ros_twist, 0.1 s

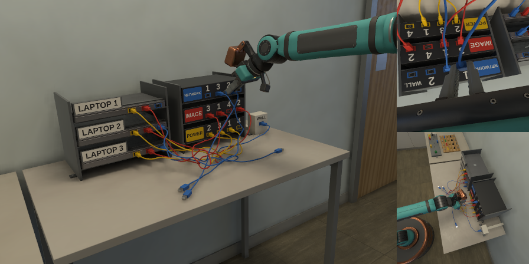R 737 210 250, 71 30 -64, -39 92 1, 16. Camera -329 789 471, 88 -37 -30, -40 -92 -5

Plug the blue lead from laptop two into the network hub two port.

twist: {linear: {x: 0.150, y: -0.122, z: -0.030}, angular: {x: 0.00, y: 0.00, z: -0.46}}
gripper: {position: 0.000}
